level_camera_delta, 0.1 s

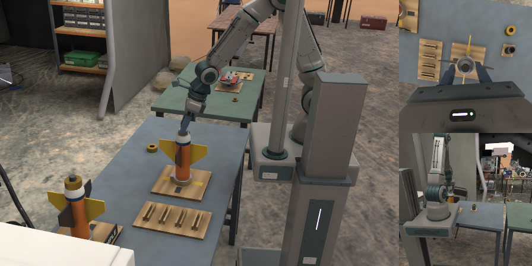R -41 665 1312, -35 94 1, 1 0 100, 50. Base. Camera 1685, 1 47 88, 100 -3 0

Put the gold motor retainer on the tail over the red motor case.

R494483504500499499500 B500500500
